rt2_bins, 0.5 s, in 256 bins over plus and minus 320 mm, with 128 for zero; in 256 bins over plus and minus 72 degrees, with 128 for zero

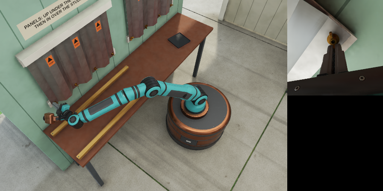R 1166 -175 960, 47 -88 0, 55 29 -79, 3. Base. Camera 905 883 2289, -21 -54 -82, -92 40 -3

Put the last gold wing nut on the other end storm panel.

0 126 127 130 157 79 121 156 128 128 128
